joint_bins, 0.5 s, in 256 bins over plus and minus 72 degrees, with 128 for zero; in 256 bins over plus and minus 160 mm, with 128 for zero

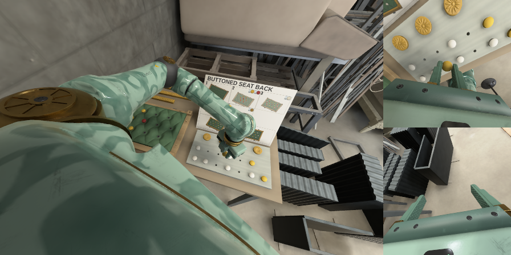R joints -30 18 4 45 19 32 21, 77 -500 655, 64 -37 -68, -65 -74 -21, 110. L joints 77 30 -104 109 94 -88 93, 364 101 953, 0 0 -100, -31 -95 0, 23. Torso joints 454. Base. Head 43 54. Camera 86 50 1481, 43 40 -81, 68 -73 0

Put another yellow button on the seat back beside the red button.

128 128 128 128 128 128 128 255 126 166 128 142 122 135 102 0 128 128 128 128 128 128
